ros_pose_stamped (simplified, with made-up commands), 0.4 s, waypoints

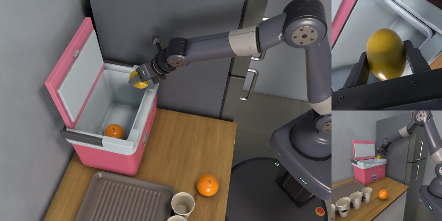R 503 -449 271, 38 -50 -78, -92 -19 -33, 55. Camera 809 231 1090, -31 -51 -80, -85 52 -1
pose: {position: {x: 0.5032, y: -0.4495, z: 0.2705}, orientation: {x: 0.698, y: -0.634, z: 0.329, w: 0.059}}
gripper: {position: 0.0548}

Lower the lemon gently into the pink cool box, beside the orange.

pose: {position: {x: 0.5667, y: -0.5153, z: 0.1553}, orientation: {x: 0.627, y: -0.750, z: 0.170, w: 0.129}}
gripper: {position: 0.0520}
